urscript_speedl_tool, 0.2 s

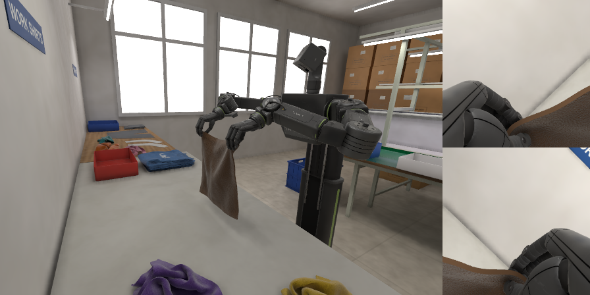R -78 182 963, -28 94 -20, -77 -34 -53, 0, tips 14 37 101, 17 50 105, 4 49 104, -11 45 102, -23 47 92. L 44 183 747, -31 94 -14, 85 34 39, 0, tips 15 -36 103, 18 -48 105, 4 -48 105, -10 -44 102, -23 -46 92. Base. Camera 514, 1 24 97, 100 -3 0

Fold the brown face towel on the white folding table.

speedl(in_tool([0.000, 0.000, 0.000, 0.00, 0.00, 0.00]), a=5) # right
rq_move(254) # right
set_thumb([0.000, 0.000, 0.000]) # right
set_index([0.000, 0.000, 0.000]) # right
set_middle([0.000, 0.000, 0.000]) # right
set_ring([0.000, 0.000, 0.000]) # right
set_little([0.000, 0.000, 0.000]) # right
speedl(in_tool([0.000, 0.000, 0.000, 0.00, 0.00, 0.00]), a=5) # left
rq_move(255) # left
set_thumb([0.000, 0.000, 0.000]) # left
set_index([0.000, 0.000, 0.000]) # left
set_middle([0.000, 0.000, 0.000]) # left
set_ring([0.000, 0.000, 0.000]) # left
set_little([0.000, 0.000, 0.000]) # left
set_base([0.000, 0.000, 0.00])
